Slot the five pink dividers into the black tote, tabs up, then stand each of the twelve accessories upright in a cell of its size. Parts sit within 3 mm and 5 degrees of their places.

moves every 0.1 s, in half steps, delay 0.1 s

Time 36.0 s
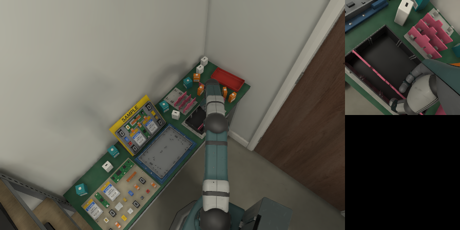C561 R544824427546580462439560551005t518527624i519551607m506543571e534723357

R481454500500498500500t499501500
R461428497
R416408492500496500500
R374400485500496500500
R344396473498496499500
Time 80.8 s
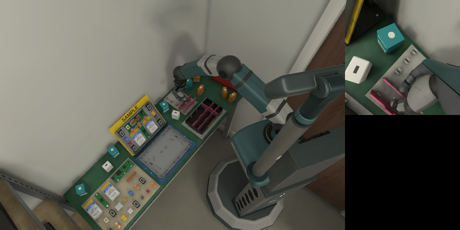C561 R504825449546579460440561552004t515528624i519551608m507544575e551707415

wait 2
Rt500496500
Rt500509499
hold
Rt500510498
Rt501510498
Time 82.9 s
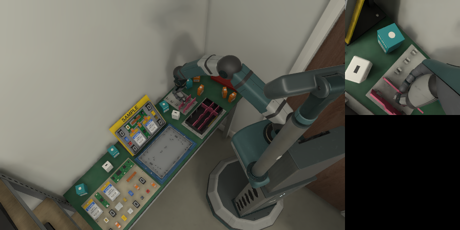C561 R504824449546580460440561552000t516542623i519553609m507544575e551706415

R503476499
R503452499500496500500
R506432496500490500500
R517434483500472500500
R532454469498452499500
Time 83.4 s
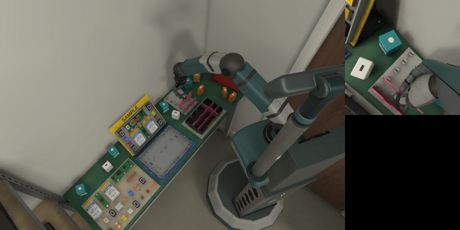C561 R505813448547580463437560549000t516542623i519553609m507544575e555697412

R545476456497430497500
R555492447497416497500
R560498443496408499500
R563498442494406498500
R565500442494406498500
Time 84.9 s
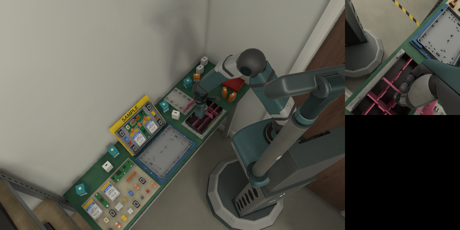C561 R535811424544579543451561438000t516542623i519553609m507544575e564678396

R499512502500498500500
R499514502
R500510500
R500506500
R500506500
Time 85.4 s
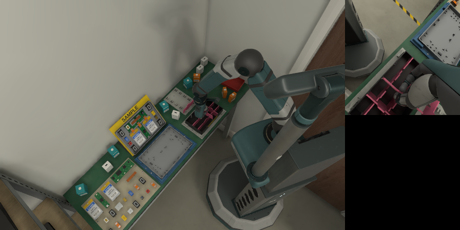C561 R535814425543579543451561437000t516542623i519553609m507544575e562680397

R500508500
R500508500
hold
R499502502
R499502502
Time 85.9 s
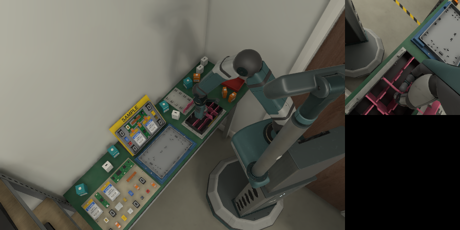C561 R535815425543579543451561437000t516542623i519553609m507544575e562681398

hold
R500504500
R500508500
R499510502
R499510502
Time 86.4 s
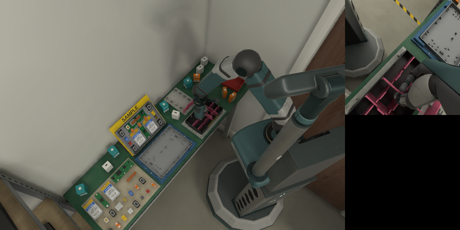C561 R535817425543579543451561437000t516542623i519553609m507544575e561682399

R500508500
hold
hold
hold
R502504501501500503500
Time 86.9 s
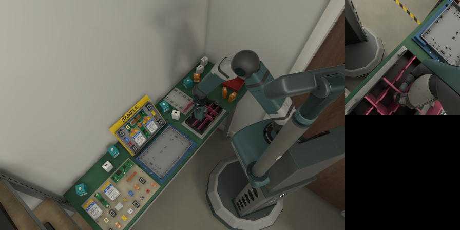C561 R535818425543579543451561437000t516542623i519553609m507544575e560682399

R504508501502500505500
R504512501502500505500
R504514499502498505500
R504514499502498505500
R504512501
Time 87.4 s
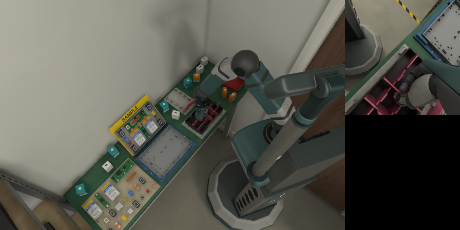C561 R536821425540580546449560439000t516542623i519553609m507544575e560683400

R502508501501500503500
R500506500
hold
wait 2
Rt504494501i500499500
Rt505494500i500499500
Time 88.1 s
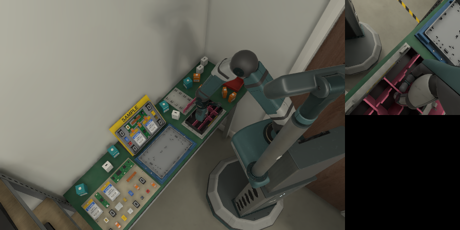C561 R536822425539580546449560439000t516542623i519553609m507544575e559684400

Rt506494500i500501500
Rt505493500i500501500
Rt499494501
Rt495494501
Rt495495500
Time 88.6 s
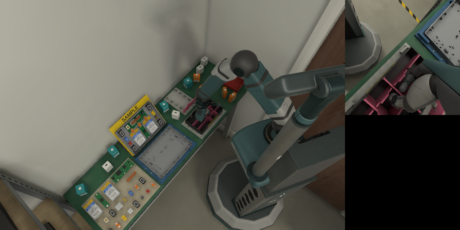C561 R536822425539580546449560439001t522532624i519553609m507544575e559684400

Rt497496500
Rt499497500
Rt499499500
Rt499500500
Rt498500500
R500498500
R499488497
R499476497
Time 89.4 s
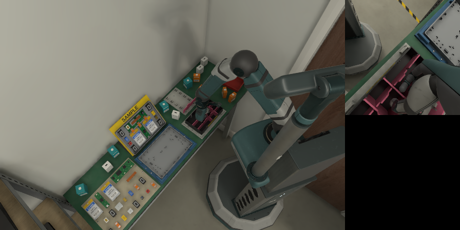C561 R536822425539580546449560439006t516528624i519553609m507544575e560683400

R499468497
R500468500
R501482503
R503498503
R501504503
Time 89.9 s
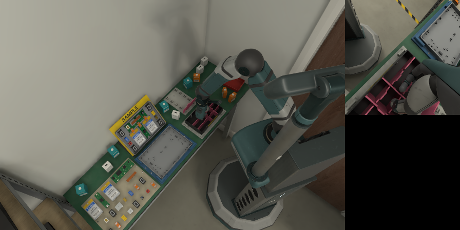C561 R536816425539580546449560439006t515528624i519553609m507544575e563679398

hold
hold
hold
R497500503500506500500t500486497i500498499
R488500509500516500500t500481492
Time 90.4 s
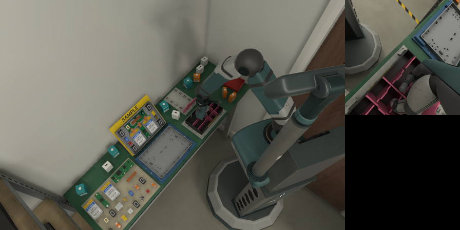C561 R536816425539580545448560440008t515525623i519553608m507544575e563680398

R476500519500538500500
R463500527500560500500t499492494i500499500
R453500537500576500500t500501491
R449500542500584500500t500505492
R451500544500588500500t501506493
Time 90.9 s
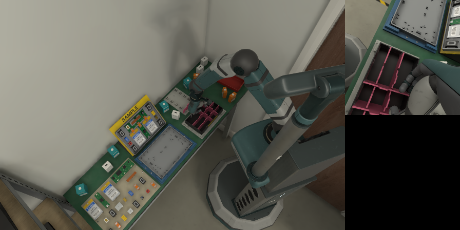C561 R527816432558580518424560475019t516513610i519551608m507544575e559685403

R451500544500588500500t500505496
R451500542502588501500
R454502541502586501500t501506499
R457502538502582501500
R462504535502572501500t501504500
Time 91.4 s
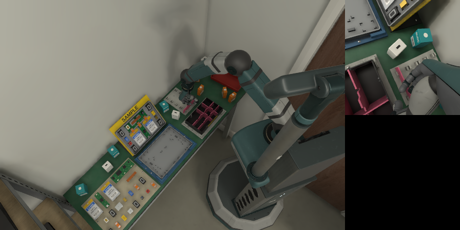C561 R514817441554580473429561536011t517522606i519551608m507544575e556694410

R474508525502550501500t500505500
R487512512500526500500t500505500
R497508503500510500500t501505500
Rt501505500
Rt500505500
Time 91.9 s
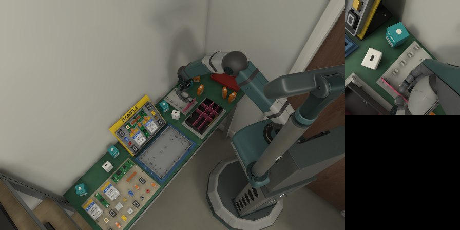C561 R510819444546580460440561552004t518529607i519551608m507544575e555697412

Rt500505500
Rt500501506
Rt500506508
Rt500505508
Rt499502507
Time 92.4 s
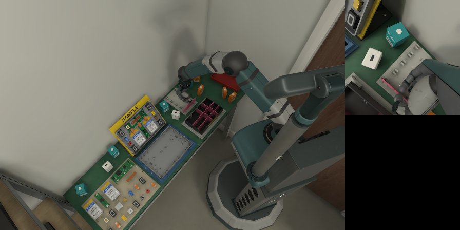C561 R510818444546580460440560552000t517536614i519551608m507544575e555697412

Rt499498506
Rt499496505
Rt499496504
Rt499497503
Rt499497502
Rt499498502
Rt499498501
Rt500498501
hold
R500502500
R500512500
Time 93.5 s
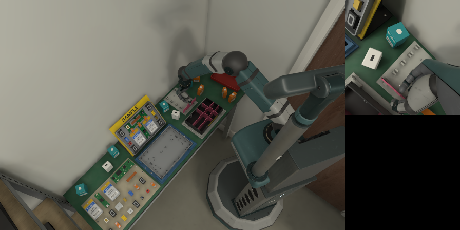C561 R510819444546580460440560552004t515528624i519551608m507544575e555697412

R498522499
R498526499
R501524498
R505518498
R506512496t500501500
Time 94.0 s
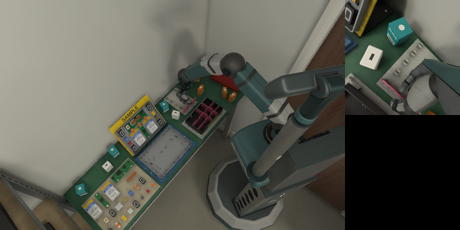C561 R510824443546580460440561552005t515528624i519551608m507544575e553701413

R506506496
hold
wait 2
Rt500498500
Rt500509499
Rt500511498
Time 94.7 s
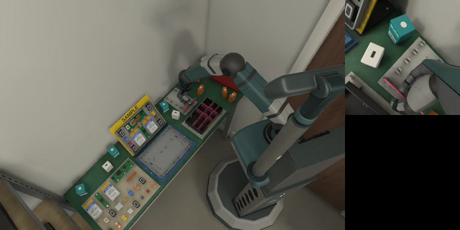C561 R511825443546580460440561552004t515528624i519551608m507544575e553701413

Rt500511498
Rt501511497
Rt502511497
Rt502510497
Rt502509497
